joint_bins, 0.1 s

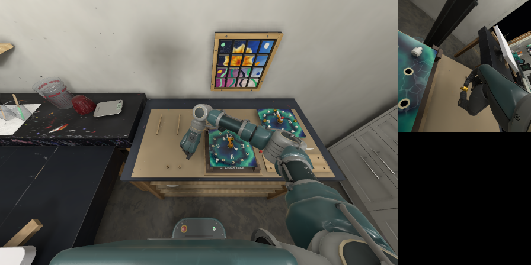R joints 57 22 -75 82 99 -86 -108, 437 42 853, 7 19 -98, -93 36 1, 5, tips 18 32 107, 18 59 108, 6 45 62, -10 43 56, -22 42 51. Torso joints 741. Base. Head 0 54. Camera 127 -3 1453, 59 0 -81, 0 -100 0

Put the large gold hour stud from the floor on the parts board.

127 128 128 126 128 128 123 0 128 128 128 128 128 128 128 128 128 128 128 128 128 128 128 128 128 128 128 128 128
